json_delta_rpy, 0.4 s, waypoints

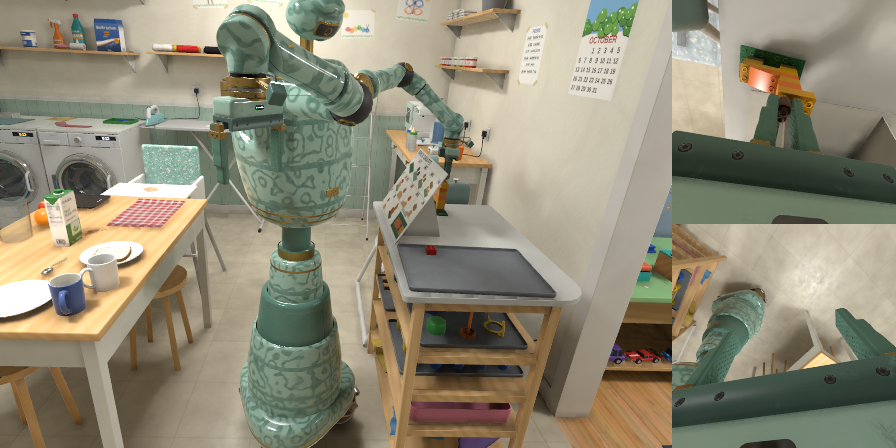R 336 -485 422, 0 0 -100, 0 -100 0, 110. L 219 685 170, 0 -1 -100, 60 -80 0, 14. Base. Camera 871 -955 610, -55 75 -37, 79 61 5

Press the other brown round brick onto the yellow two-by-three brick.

{"right": {"position": {"x": 0.3, "y": -0.2, "z": -0.1}}, "left": {"position": {"x": 0.1, "y": 0.2, "z": -9.3}, "rotation": {"roll": 0.1, "pitch": 0.0, "yaw": 0.0}, "grip": 0.00}, "base": {"forward": -0.1, "left": 0.1, "turn_left": 0.0}}
